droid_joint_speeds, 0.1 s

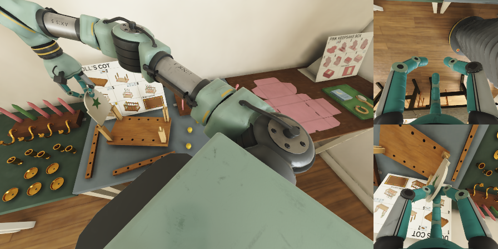R joints 98 3 -83 44 -138 131 132, 621 -53 276, -4 -4 -100, 75 66 -6, 2, tips 0 -11 146, 6 6 144, -5 6 144. L joints 120 74 -92 123 -120 137 -89, 340 370 325, 0 0 -100, 0 -100 0, 38, tips 0 27 147, 23 -14 147, -23 -13 147. Torso joints 362. Base. Head -46 54. Camera 77 -50 606, 40 -42 -81, -72 -70 0

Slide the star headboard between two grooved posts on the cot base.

[-0.05, 0.01, 0.02, 0.04, -0.01, -0.04, 0.05, 1.00, 0.000, 0.000, 0.000, 0.000, 0.000, 0.000, 0.000, 0.000, 0.000, 0.00, 0.00, 0.00, 0.00, 0.00, 0.00, 0.00, 0.73, 0.000, 0.000, 0.000, 0.000, 0.000, 0.000, 0.000, 0.000, 0.000, 0.000, 0.000, 0.000, 0.00, 0.00, 0.00]
